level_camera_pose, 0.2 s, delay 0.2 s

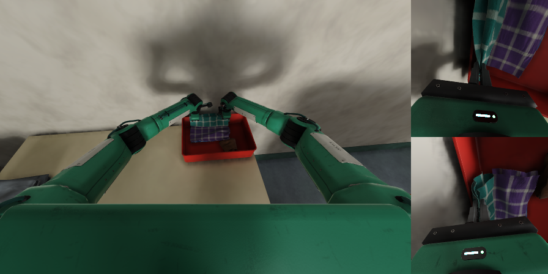R 118 690 664, -4 93 36, 9 36 -93, 5. L -68 690 647, -4 94 35, 7 35 -93, 4. Base. Head 0 54. Camera 817, 0 82 58, 100 0 0
R530673416496593536509536407005 L483672412496594535507535407004 B500500500 E500500

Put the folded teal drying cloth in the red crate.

R530675411496593536509536407000 L483676407496594535507535407006 E499500
